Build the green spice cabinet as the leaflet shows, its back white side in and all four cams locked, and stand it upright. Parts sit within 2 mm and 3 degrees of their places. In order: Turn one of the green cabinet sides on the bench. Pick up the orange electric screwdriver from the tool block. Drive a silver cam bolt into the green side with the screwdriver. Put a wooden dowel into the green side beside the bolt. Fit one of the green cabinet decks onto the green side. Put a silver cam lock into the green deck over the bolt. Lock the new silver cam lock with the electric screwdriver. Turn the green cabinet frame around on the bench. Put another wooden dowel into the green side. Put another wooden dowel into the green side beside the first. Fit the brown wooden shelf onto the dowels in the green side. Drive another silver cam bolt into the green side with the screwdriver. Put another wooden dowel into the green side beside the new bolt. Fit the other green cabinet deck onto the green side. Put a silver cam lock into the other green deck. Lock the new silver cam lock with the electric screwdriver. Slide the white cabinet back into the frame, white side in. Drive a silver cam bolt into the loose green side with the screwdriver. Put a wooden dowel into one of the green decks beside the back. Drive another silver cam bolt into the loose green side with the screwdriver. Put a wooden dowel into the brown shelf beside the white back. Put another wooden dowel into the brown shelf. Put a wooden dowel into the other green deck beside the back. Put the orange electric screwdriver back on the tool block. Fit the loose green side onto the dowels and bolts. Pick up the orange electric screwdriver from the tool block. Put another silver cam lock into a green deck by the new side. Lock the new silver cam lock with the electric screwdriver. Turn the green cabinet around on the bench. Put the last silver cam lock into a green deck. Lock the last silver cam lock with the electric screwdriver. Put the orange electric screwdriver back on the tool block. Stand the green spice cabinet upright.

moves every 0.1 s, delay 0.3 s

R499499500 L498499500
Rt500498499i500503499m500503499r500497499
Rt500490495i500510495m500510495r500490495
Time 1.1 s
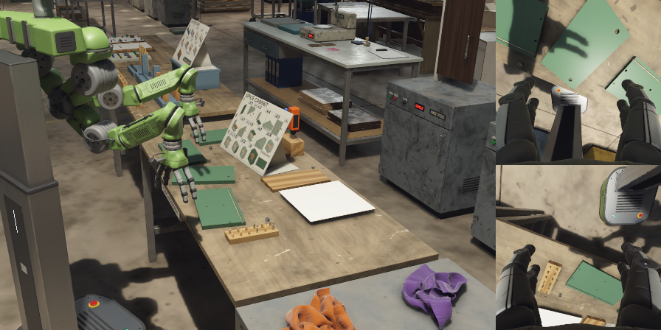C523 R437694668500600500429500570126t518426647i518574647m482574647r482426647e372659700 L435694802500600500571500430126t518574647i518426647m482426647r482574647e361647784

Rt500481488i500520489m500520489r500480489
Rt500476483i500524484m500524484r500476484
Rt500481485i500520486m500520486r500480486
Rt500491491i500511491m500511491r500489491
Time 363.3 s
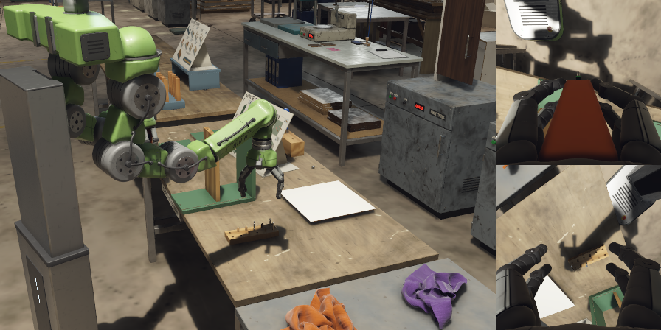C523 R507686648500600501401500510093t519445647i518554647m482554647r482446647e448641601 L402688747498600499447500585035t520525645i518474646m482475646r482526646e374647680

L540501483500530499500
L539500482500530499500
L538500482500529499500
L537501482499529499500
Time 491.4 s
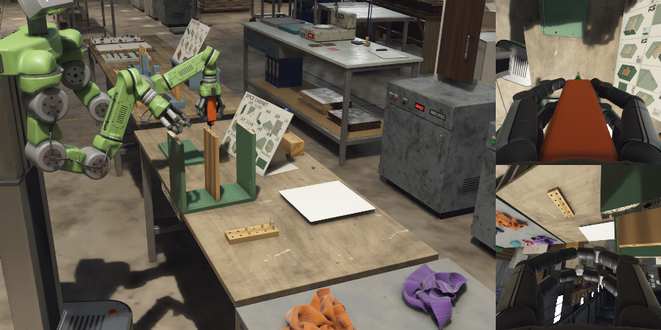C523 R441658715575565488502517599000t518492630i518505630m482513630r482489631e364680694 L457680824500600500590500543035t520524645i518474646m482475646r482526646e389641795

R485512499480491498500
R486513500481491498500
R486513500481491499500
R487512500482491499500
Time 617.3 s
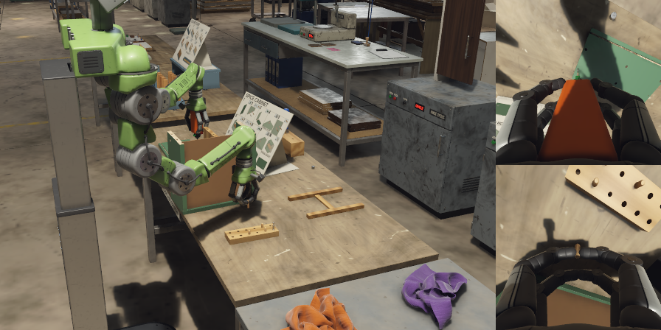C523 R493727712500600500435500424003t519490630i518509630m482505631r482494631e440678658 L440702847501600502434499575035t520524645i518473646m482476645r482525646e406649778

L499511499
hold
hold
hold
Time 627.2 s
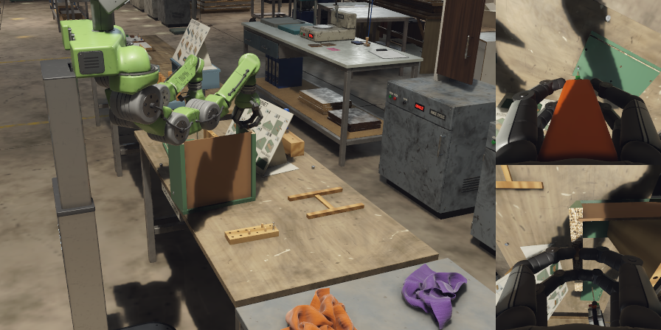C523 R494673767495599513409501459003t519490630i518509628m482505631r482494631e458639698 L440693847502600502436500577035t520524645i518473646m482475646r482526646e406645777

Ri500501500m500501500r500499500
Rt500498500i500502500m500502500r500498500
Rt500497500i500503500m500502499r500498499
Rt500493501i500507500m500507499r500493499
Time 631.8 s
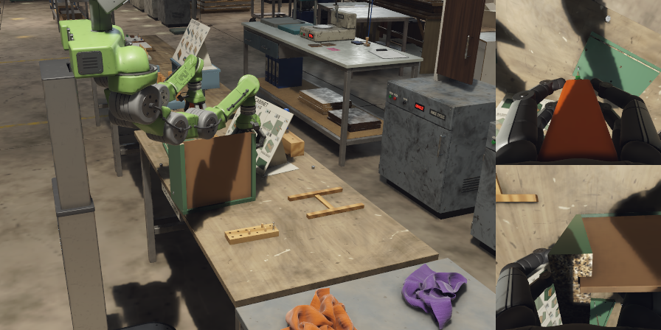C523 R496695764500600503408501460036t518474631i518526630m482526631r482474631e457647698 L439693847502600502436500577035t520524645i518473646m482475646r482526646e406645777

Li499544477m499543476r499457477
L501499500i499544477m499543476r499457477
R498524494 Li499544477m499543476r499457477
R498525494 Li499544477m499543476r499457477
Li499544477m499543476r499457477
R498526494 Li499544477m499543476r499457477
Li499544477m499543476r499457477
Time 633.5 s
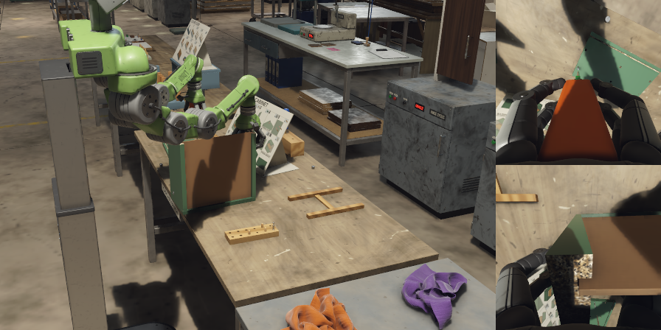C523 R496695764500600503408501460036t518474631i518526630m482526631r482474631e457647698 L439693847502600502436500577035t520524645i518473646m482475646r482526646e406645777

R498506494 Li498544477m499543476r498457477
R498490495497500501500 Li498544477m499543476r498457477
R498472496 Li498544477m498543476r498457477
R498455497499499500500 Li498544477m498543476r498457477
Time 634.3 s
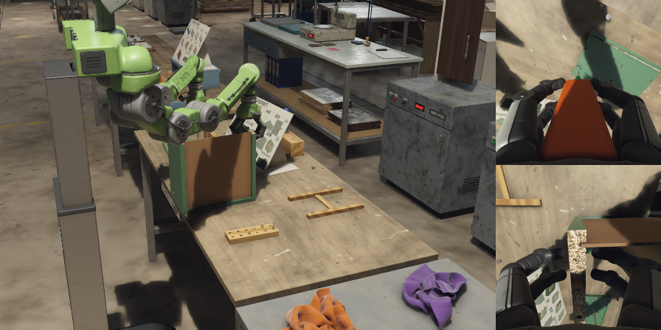C523 R496682763499600499409498460036t518474631i518526630m482526631r482474631e457641699 L440693847502600502436500577035t520524645i518473646m482475646r482526646e406645777

R500489498 Li498544477m498543476r498457477
Li498544477m498543476r498457477
R499500497 Li498544477m498543476r498457477
R499499497500500500500 Li498544477m498543476r498457477
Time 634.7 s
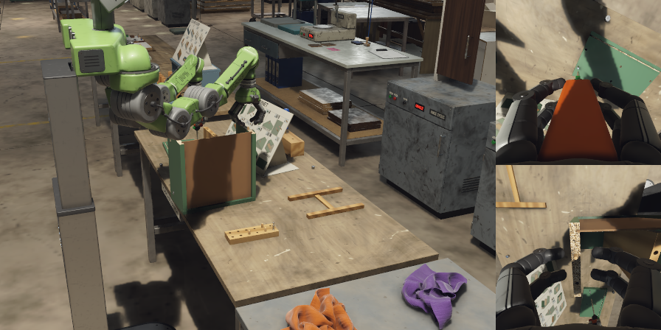C523 R496669763499600498408498460036t518474631i518526630m482526631r482474631e458628701 L440693847502600502436500577035t520524645i518473646m482475646r482526646e406645777

R498499497 Li498544477m498543476r498457477
Li498544477m498543476r498457477
Li498544477m498543476r498457477
Li498544477m498543476r498457477
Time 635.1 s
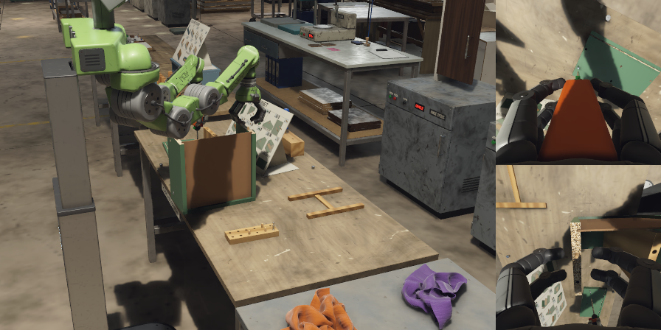C523 R496669763499600497408498460036t518474631i518526630m482526631r482474631e458626701 L440693847502600502436500577035t520524645i518473646m482475646r482526646e406645777

Li498544477m498543476r498457477
R499499498 Li498544477m498543476r498457477
Li498544477m498543476r498457477
R499500498 Li498544477m498543476r498457477
Li498544477m498543476r498457477
Li498544477m498543476r498457477
Li498544477m498543476r498457477
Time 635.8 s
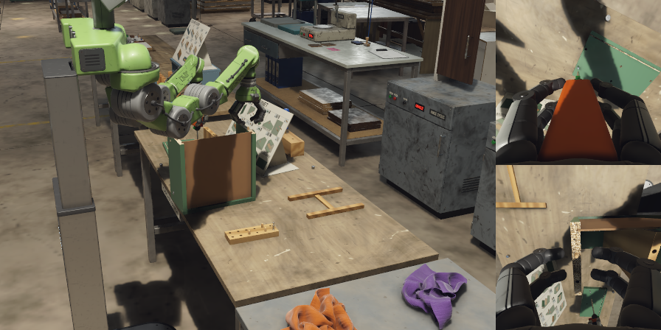C523 R496668763499600497408498460036t518474631i518526630m482526631r482474631e458626701 L440693847502600502436500577035t520524645i518473646m482475646r482526646e406645777

Li498544477m498543476r498457477
Li498544477m498543476r498457477
Li498544477m498543476r498457477
Li498544477m498543476r498457477
Li498544477m498543476r498457477
Li498544477m498543476r498457477
R500499497 L500497498500501500500i498544477m498543476r498457477
R503499493500501500500 L506495495500503500500i498544477m498543476r498457477
R508500487500502500500 L514492490500506500500i498544477m498543476r498457477
R516501477500504500500 L529486482500512500500i498544477m498543476r498457477
R525501468501506500500 L542481474500517500500i498544477m498543476r498457477
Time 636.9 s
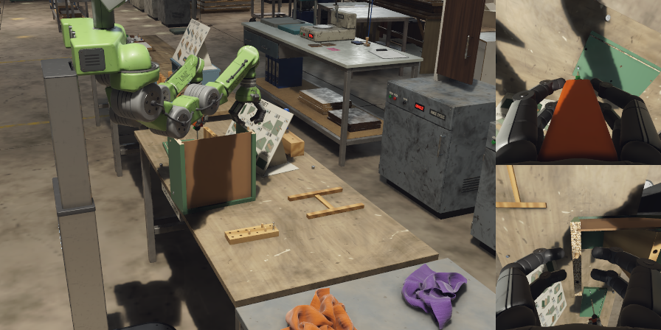C523 R496669763499600497408498460036t518474631i518526630m482526631r482474631e458627701 L440693847502600502436500577035t520524645i518473646m482475646r482526646e406645777

R530502462501507500500 L550479469500520500500i498544477m498543476r498457477
R531503457500507500500 L552480466500521500500i498544477m498543476r498457477
R529504455500508500500 L550482464500522500500i498544477m498543476r498457477
R526504454500508500500 L548485461500522499500i498544477m498543476r498457477
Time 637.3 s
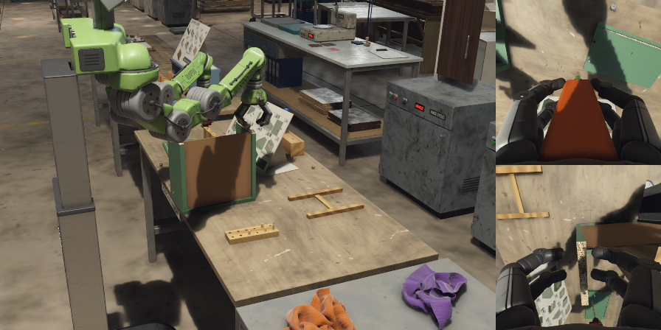C523 R503669755499600498406498465036t518474631i518526630m482526631r482474631e461629695 L452689841502600501450500587035t520524645i518473646m482475646r482526646e411642775

R523504452500508500500 L546488458500522499500i498544477m498543476r498457477
R521505451499508500500 L544490456500522500500i498544477m498543476r498457477
R518507450499508499500 L541493454500521500500i498544477m498543476r498457477
R516508449500508499500 L538495454500520499500i498544477m498543476r498457477
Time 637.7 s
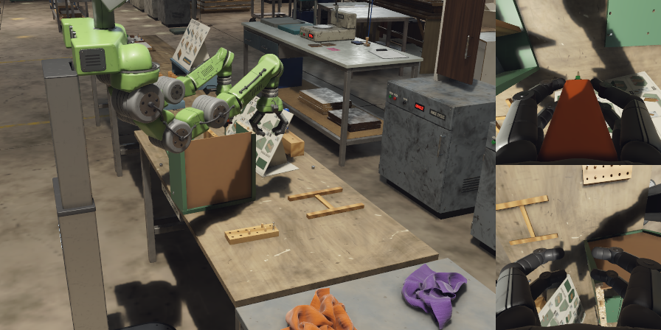C523 R517671736498600499403498476036t518474631i518526630m482526631r482474631e466632684 L475682825502600501482500598035t520524645i518473646m482475646r482526646e422637770

R513509449500508500500 L533497454500519499500i498544477m498543476r498457477
R510510449500508500500 L530497454500519499500i498544477m498543476r498457477
R507512449500508500500 L528498454499518500500i498544477m498543476r498457477
R504513449499508500500 L526498454499518500500i498544477m498543476r498457477
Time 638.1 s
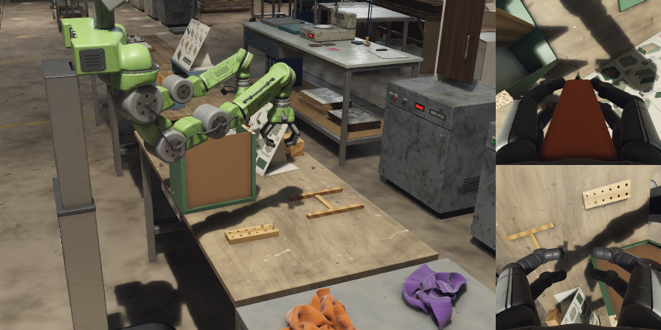C523 R526675715499600499401499489036t518474631i518526630m482526631r482474631e467637672 L494679806501600500514499599035t520524645i518473646m482475646r482526646e431634762

R502515449499508500500 L524497452500518499500i498544477m498543476r498457477
R499516449499508500500 L521498451500518499500i498544477m498543476r498457477e513505480
R496517449500508500500 L518498451500518499500i498544477m498543476r498457477
R494519450500509500500 L517498450500518500500i498544477m498543476r498457477
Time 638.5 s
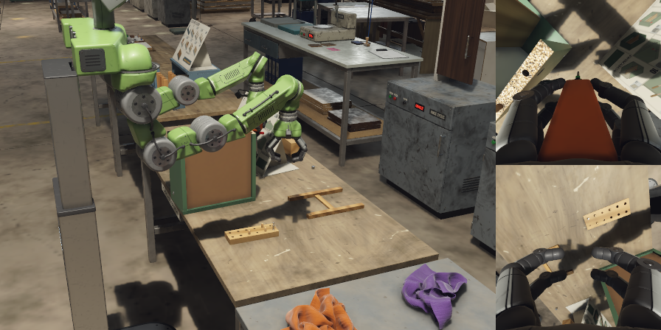C523 R529680692499600500400499501036t518474631i518526630m482526631r482474631e465643659 L507679786501600499542500591035t520524645i518473646m482475646r482526646e437633754

R491519452499509500500 L515498449500518500500i498544477m498543476r498457477
R488521453499508500500 L513500449499517499500i498544477m498543476r498457477
R486521454499508500500 L510501448499518499500i498544477m498543476r498457477
R485521455499509500500 L508502445500519500500i498544477m498543476r498457477
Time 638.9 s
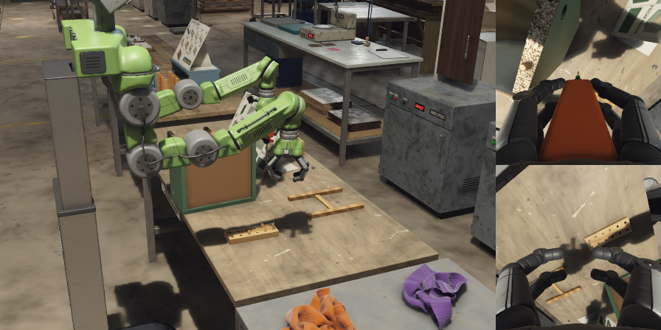C523 R528688670499600500401499514036t518474631i518526630m482526631r482474631e459651648 L516679764501600500565500576035t520524645i518473646m482475646r482526646e442634744

R484520459500508500500 L506504442500519500500i498544477m498543476r498457477
R485518464500507500500 L504506440499520499500i498544477m498543476r498457477
R488513475499505500500 L501508438499521499500i498544477m498543476r498457477
R492507486499503500500 L498510438499521500500i498544477m498543476r498457477
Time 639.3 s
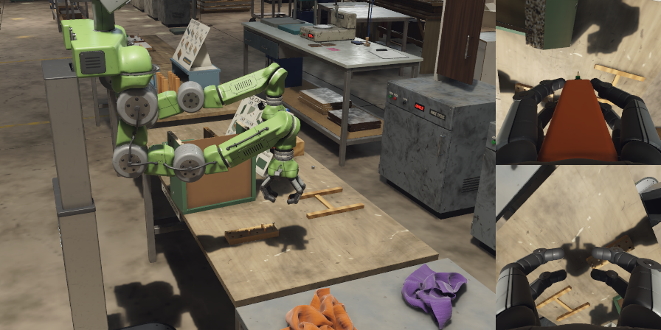C523 R523697650500600500404500527036t518474631i518526630m482526631r482474631e450659640 L521680740501600499584500555035t520524645i518473646m482475646r482526646e445634734

R496502494 L495513440500520500500i498544477m498543476r498457477
R498500499 L492516441499520499500i498544477m498543476r498457477e498505473
L490516444499519499500i498544477m498543476r498457477
L490514451499516500500i498544477m498543476r498457477
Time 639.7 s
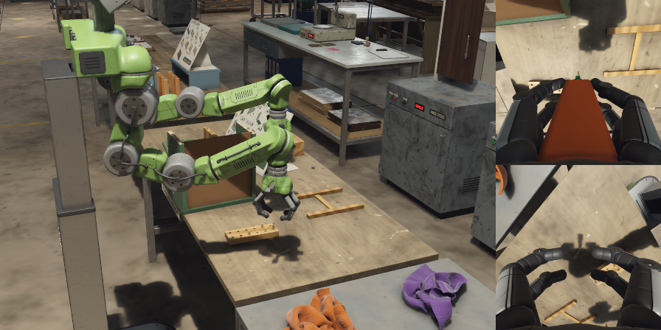C523 R518703638500600500406500535036t518474631i518526630m482526631r482474631e445664636 L523685713500600499597500526035t520524645i518473646m482475646r482526646e446635722

L492510465499511500500i498544477m498543476r498457477
L495505480499507499500i498544477m498543476r498457477
L498501493i498544477m498543476r498457477
Li498544477m498543476r498457477
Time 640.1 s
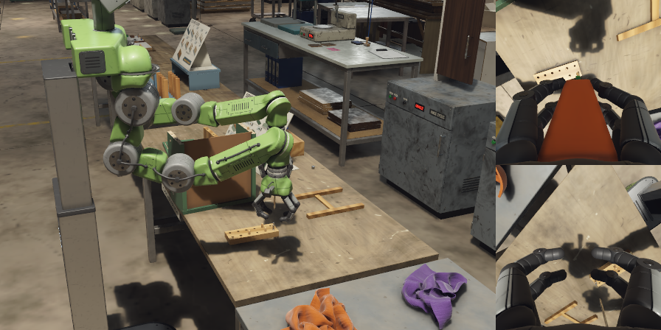C523 R518704637500600500406500535036t518474631i518526630m482526631r482474631e444664636 L519692688500600498600500498035t520524645i518473646m482475646r482526646e445638710

L498498501500500500500i498544477m498543476r498457477
Li498544477m498543476r498457477
Li498544477m498543476r498457477
Li498544477m498543476r498457477
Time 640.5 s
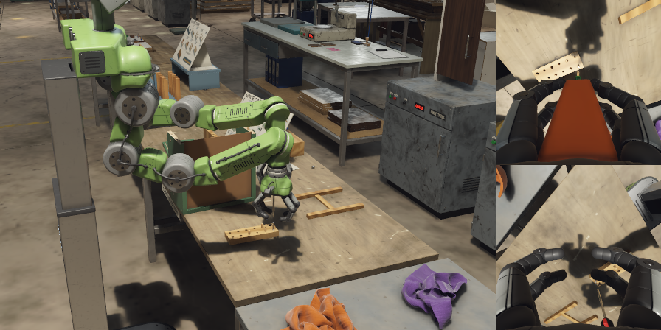C523 R518704637500600500406500535036t518474631i518526630m482526631r482474631e444664636 L519694682500600498600499492035t520524645i518473646m482475646r482526646e445639708

R498499501 L498498502i498544477m498543476r498457477
R498498503 L498498503i498544477m498543476r498457477
L498498503i498544477m498543476r498457477
Li498544477m498543476r498457477
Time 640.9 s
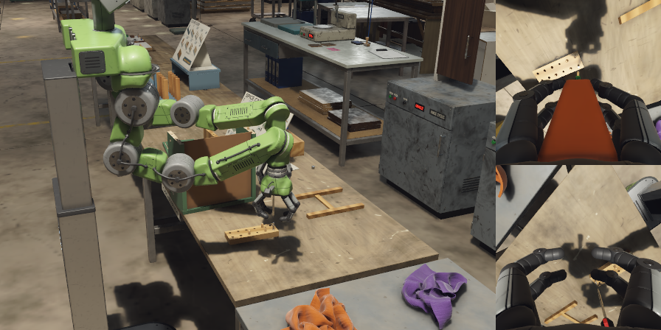C523 R518704637500600500406500535036t518474631i518526630m482526631r482474631e444664636 L518694682500600498600500491035t520524645i518473646m482475646r482526646e445639708

Li498544477m498543476r498457477
Li498544477m498543476r498457477
Li498544477m498543476r498457477
Li498544477m498543476r498457477
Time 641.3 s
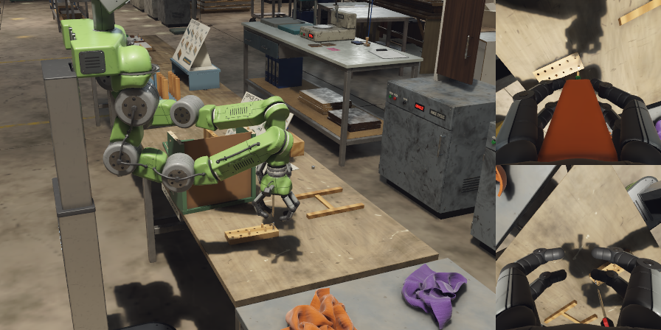C523 R518703638500600500406500535036t518474631i518526630m482526631r482474631e444664636 L518694683500600498600500492035t520524645i518473646m482475646r482526646e445639708

Li498544477m498543476r498457477
Li498544477m498543476r498457477
Li498544477m498543476r498457477
Li498544477m498543476r498457477
Li498544477m498543476r498457477
L498500501i498544477m498543476r498457477
L498502501i498544477m498543476r498457477
L499506501i498544477m498543476r498457477
L499509502501500499500i498544477m498543476r498457477
L499510502i498544477m498543476r498457477
L498508502i498544477m498543476r498457477
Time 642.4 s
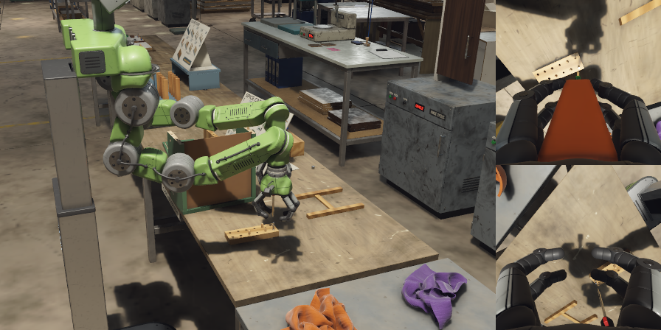C523 R518703638500600500406500535036t518474631i518526630m482526631r482474631e444664636 L518695683500600498600500492035t520524645i518473646m482475646r482526646e445639708

L498504501i498544477m498543476r498457477
Li498544477m498543476r498457477
Li498544477m498543476r498457477
L499498501i498544477m498543476r498457477
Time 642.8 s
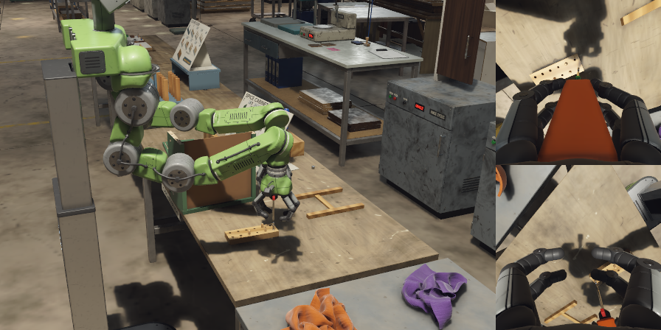C523 R518703638500600500406500535036t518474631i518526630m482526631r482474631e444664636 L519699683501600499600499492035t520524645i518473646m482475646r482526646e444642708

Li498544477m498543476r498457477
Li498544477m498543476r498457477
Li498544477m498543476r498457477
Li498544477m498543476r498457477
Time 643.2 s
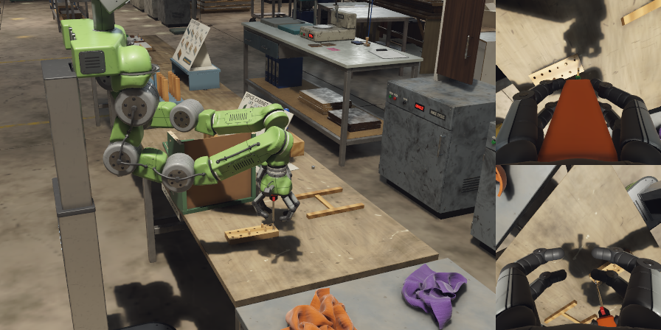C523 R518703638500600500406500535036t518474631i518526630m482526631r482474631e444664636 L519700684501600499600499492035t520524645i518473646m482475646r482526646e444642708

Li498544477m498543476r498457477
Li498544477m498543476r498457477
Li498544477m498543476r497457477
Li498544477m498543476r497457477
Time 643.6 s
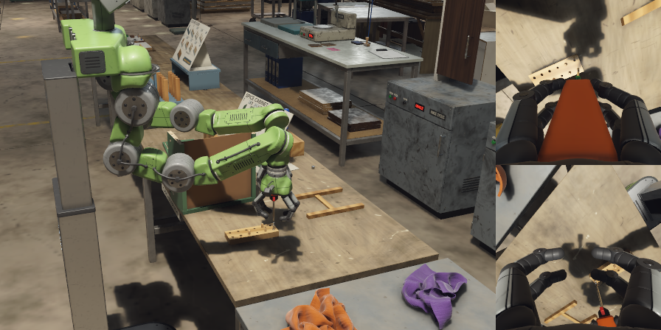C523 R518703638500600500406500535036t518474631i518526630m482526631r482474631e444664636 L519700684501600499600499492035t520524645i518473646m482475646r482526646e444642708

Li498544477m498543476r497457477
Li497544477m498543476r497457477
L498498501i497544477m498543476r497457477
L498499501i497544477m498543476r497457477
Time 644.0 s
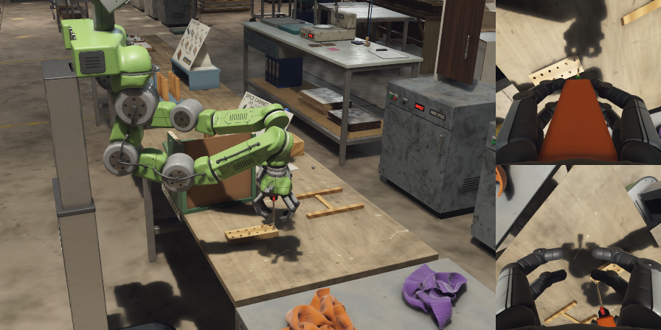C523 R518703638500600500406500535036t518474631i518526630m482526631r482474631e444664636 L519700684501600499600499492035t520524645i518473646m482475646r482526646e444642708

Li497544477m498543476r497457477
Li497544477m497543476r497457477
L498498501i497544477m497543476r497457477
Li497544477m497543476r497457477
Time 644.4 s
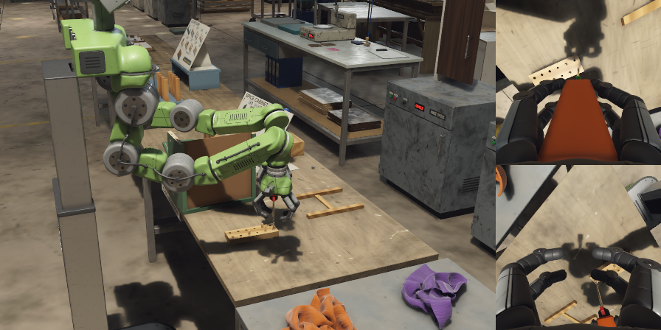C523 R518703638500600500406500535036t518474631i518526630m482526631r482474631e444664636 L519700684501600499600499492035t520524645i518473646m482475646r482526646e444642708

Li497544477m497543476r497457477
L499500501i497544477m497543476r497457477
L499501501i497544477m497543476r497457477
L498502501i497544477m497543476r497457477
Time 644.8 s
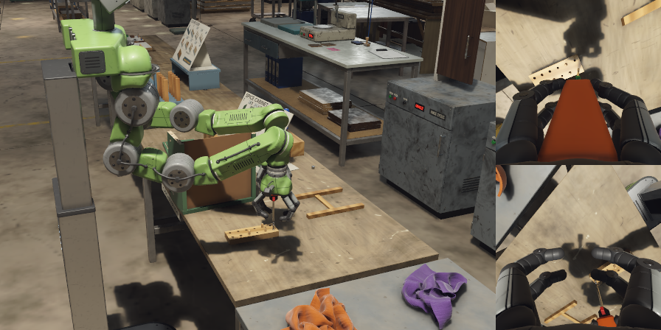C523 R518703638500600500406500535036t518474631i518526630m482526631r482474631e444664636 L519700684501600499600499492035t520524645i518473646m482475646r482526646e444642708

Li497544477m497543476r497457477
L498503500i497544477m497543476r497457477
Li497544477m497543476r497457477
Li497544477m497543476r497457477
